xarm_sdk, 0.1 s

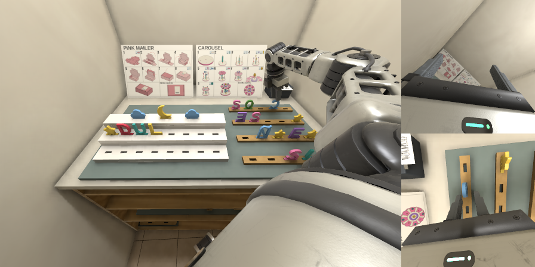R 351 -717 107, -19 -35 -92, -88 47 0, 28. L 458 84 763, 83 -54 -14, -38 -74 56, 110. Base. Head -38 44. Camera 105 -51 435, 57 -44 -69, -62 -79 0
right.set_servo_cartesian([351.1, -717.4, 106.7, 179.8, -23.4, -118.2])
right.set_gripper_position(219)
left.set_servo_cartesian([457.6, 83.5, 763.2, 104.2, -54.6, 45.7])
left.set_gripper_position(850)
base.move(0.0, 0.0, 0.0)
head.move(-38.0, 44.0)

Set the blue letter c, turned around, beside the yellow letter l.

right.set_servo_cartesian([343.9, -745.6, 100.5, 179.7, -24.9, -126.2])
left.set_servo_cartesian([457.7, 83.5, 763.1, 104.2, -54.6, 45.6])
base.move(-0.1, 0.0, 0.0)
